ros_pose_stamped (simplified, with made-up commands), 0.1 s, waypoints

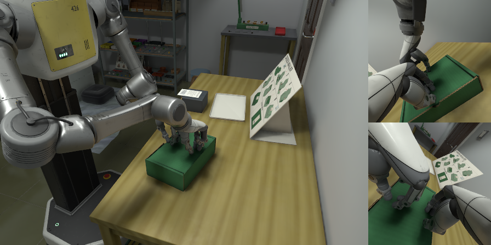R 601 9 851, 9 -1 -100, 27 96 1, 16, tips 16 36 133, 25 68 135, 6 68 135, -11 44 69. L 501 20 849, 12 -1 -99, -99 10 -12, 7, tips 17 -40 134, 26 -63 135, 7 -63 135, -11 -44 71. Base. Camera 875 -633 1403, -37 76 -54, 90 44 0
right_pose: {position: {x: 0.6006, y: 0.0088, z: 0.8513}, orientation: {x: 0.137, y: 0.990, z: 0.000, w: 0.044}}
right_gripper: {position: 0.0159}
right_thumb: {thumb_x: 0.0162, thumb_y: 0.0355, thumb_z: 0.1333}
right_index: {index_x: 0.0251, index_y: 0.0675, index_z: 0.1352}
right_middle: {middle_x: 0.0064, middle_y: 0.0678, middle_z: 0.1349}
right_ring: {ring_x: -0.0111, ring_y: 0.0436, ring_z: 0.0689}
left_pose: {position: {x: 0.5009, y: 0.0195, z: 0.8488}, orientation: {x: -0.670, y: 0.740, z: -0.044, w: 0.041}}
left_gripper: {position: 0.0069}
left_thumb: {thumb_x: 0.0168, thumb_y: -0.0396, thumb_z: 0.1338}
left_index: {index_x: 0.0258, index_y: -0.0627, index_z: 0.1352}
left_middle: {middle_x: 0.0066, middle_y: -0.0628, middle_z: 0.1354}
left_ring: {ring_x: -0.0106, ring_y: -0.0436, ring_z: 0.0711}
base: {forward: 0.0000, left: 0.0000, turn_left: 0.000}

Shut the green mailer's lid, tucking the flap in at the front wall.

right_pose: {position: {x: 0.6017, y: 0.0082, z: 0.8506}, orientation: {x: 0.137, y: 0.990, z: -0.001, w: 0.044}}
right_gripper: {position: 0.0215}
right_thumb: {thumb_x: 0.0152, thumb_y: 0.0318, thumb_z: 0.1342}
right_index: {index_x: 0.0254, index_y: 0.0698, index_z: 0.1357}
right_middle: {middle_x: 0.0065, middle_y: 0.0694, middle_z: 0.1354}
right_ring: {ring_x: -0.0112, ring_y: 0.0437, ring_z: 0.0714}
left_pose: {position: {x: 0.5023, y: 0.0208, z: 0.8450}, orientation: {x: -0.671, y: 0.739, z: -0.044, w: 0.043}}
left_gripper: {position: 0.0102}
left_thumb: {thumb_x: 0.0158, thumb_y: -0.0365, thumb_z: 0.1349}
left_index: {index_x: 0.0258, index_y: -0.0637, index_z: 0.1352}
left_middle: {middle_x: 0.0066, middle_y: -0.0638, middle_z: 0.1354}
base: {forward: 0.0000, left: -0.0001, turn_left: -0.001}
